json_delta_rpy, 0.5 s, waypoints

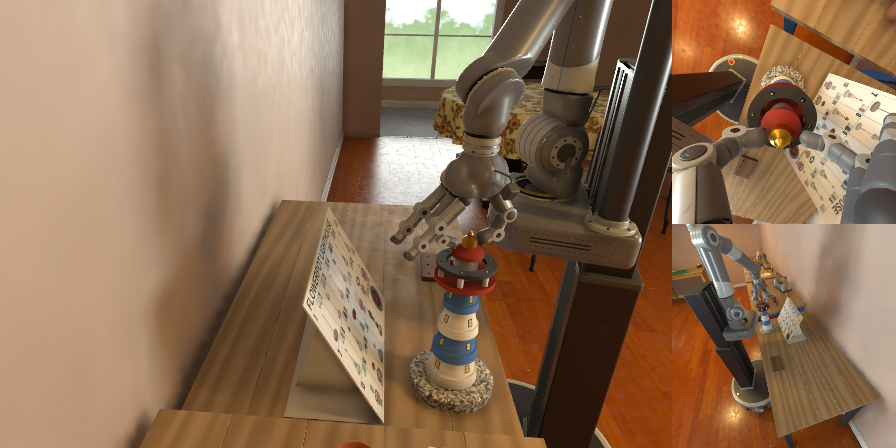R 194 314 334, 0 -1 -100, 82 58 0, 39, tips 0 -32 158, 30 125 157, 0 30 160, -30 124 157. Base. Camera 158 1155 759, 29 -85 -43, -94 -33 1

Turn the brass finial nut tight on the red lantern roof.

{"arm": {"position": {"x": -3.8, "y": -1.3, "z": 0.0}, "rotation": {"roll": 0.2, "pitch": 0.1, "yaw": 0.0}, "thumb": {"thumb_x": 0.0, "thumb_y": 0.2, "thumb_z": -0.6}, "index": {"index_x": 0.0, "index_y": -0.2, "index_z": 0.4}, "middle": {"middle_x": 0.0, "middle_y": -0.2, "middle_z": 0.1}, "ring": {"ring_x": 0.0, "ring_y": 0.2, "ring_z": -0.2}}, "base": {"forward": 0.1, "left": 0.0, "turn_left": 0.0}}
